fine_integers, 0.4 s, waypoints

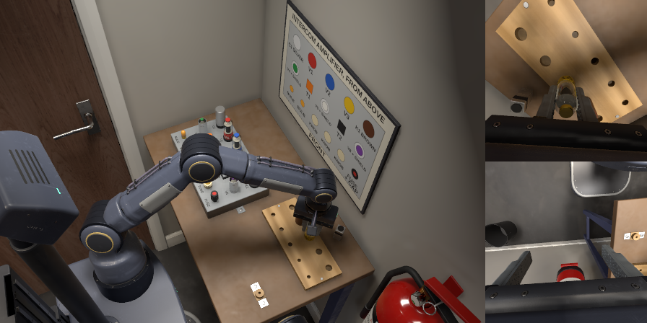R 329 -301 222, 0 1 -100, -3 100 0, 110. L 593 44 60, 0 0 -100, -73 69 0, 28. Camera 166 -464 1224, 23 56 -80, 92 -39 0
32945,-30088,22165,-433,31363,78,11000,59314,4436,6050,-12404,28849,53,2789

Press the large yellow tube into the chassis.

32956,-30078,22166,-434,31365,75,11000,59300,4515,7499,-12402,28844,58,12
